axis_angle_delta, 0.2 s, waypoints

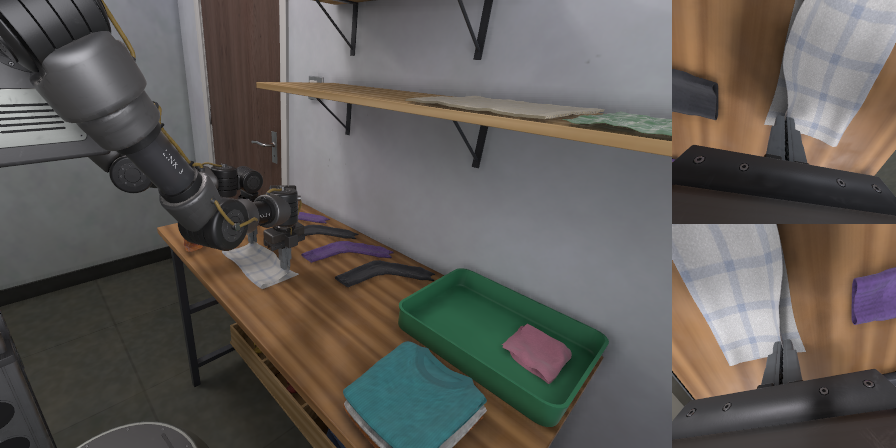R 542 -100 36, 2 0 -100, 99 -10 2, 2. L 566 99 36, 3 0 -100, -99 10 -3, 2. Base. Camera -41 -805 585, 68 60 -41, 68 -73 5

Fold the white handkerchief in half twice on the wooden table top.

right position: 0.5 -0.1 -0.4; rotation: 0.29 0.96 0.00 1.1; gripper: 0.0
left position: 0.4 -0.1 -0.5; rotation: -0.02 1.00 0.00 1.4; gripper: 0.0
base: 0.0 0.0 0.0
